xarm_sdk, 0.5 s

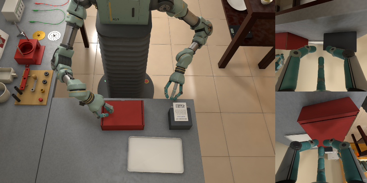R 570 -74 138, 9 54 -84, -78 56 27, 13, tips 0 -16 144, 12 7 143, -12 7 143. L 451 283 83, 81 -29 -51, 2 88 -47, 32, tips 0 24 146, 21 -12 146, -20 -12 146. Base. Camera 1035 40 1236, -47 3 -88, 1 100 4
right.set_servo_cartesian([569.8, -73.6, 138.0, 161.9, 27.9, -134.5])
right.set_gripper_position(80)
right.move_thumb(0.0, -16.4, 143.6)
right.move_index(12.4, 7.3, 142.7)
right.move_middle(-11.5, 6.6, 142.7)
left.set_servo_cartesian([451.0, 283.0, 82.7, -136.9, 46.2, -147.2])
left.set_gripper_position(190)
left.move_thumb(0.0, 24.2, 146.3)
left.move_index(20.9, -12.0, 146.5)
left.move_middle(-20.1, -11.8, 146.5)
base.move(0.0, 0.0, 0.0)

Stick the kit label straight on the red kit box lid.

right.set_servo_cartesian([580.6, -69.2, 140.3, 162.6, 27.1, -131.2])
right.set_gripper_position(178)
right.move_thumb(0.0, -22.7, 146.8)
right.move_index(19.6, 11.5, 146.3)
right.move_middle(-20.0, 11.6, 146.2)
left.set_servo_cartesian([451.3, 328.6, 78.7, -128.6, 48.2, -131.7])
left.set_gripper_position(196)
left.move_thumb(0.0, 24.7, 146.4)
left.move_index(21.5, -12.4, 146.7)
left.move_middle(-20.6, -12.2, 146.7)
